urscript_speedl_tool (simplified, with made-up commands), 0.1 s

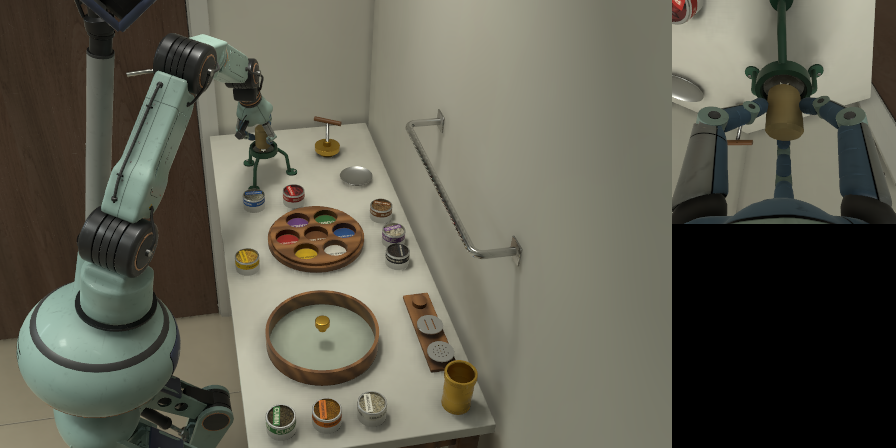R -180 1110 1796, 14 91 38, -65 -21 73, 42, tips 0 -29 146, 25 14 146, -26 14 147. Base. Camera 1247, 1 62 78, 100 -2 0

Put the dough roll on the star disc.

speedl(in_tool([0.014, -0.007, 0.038, 0.00, 0.00, 0.00]), a=5)
rq_move(207)
set_thumb([0.000, 0.000, 0.000])
set_index([0.000, 0.000, 0.000])
set_middle([0.000, 0.000, 0.000])
set_base([0.000, 0.000, 0.00])
